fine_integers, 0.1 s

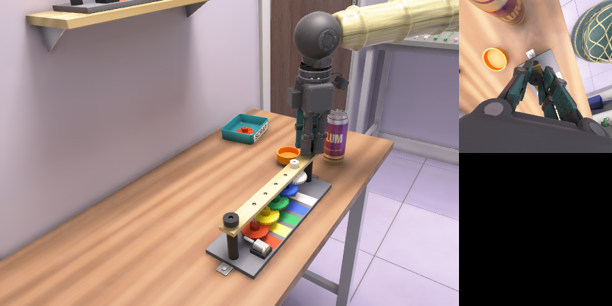R 681 -125 109, 1 0 -100, -82 58 0, 23. Camera 294 456 488, 65 -57 -50, -69 -72 -6
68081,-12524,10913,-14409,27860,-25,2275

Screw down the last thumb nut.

68085,-12534,10908,-7554,30451,-34,0
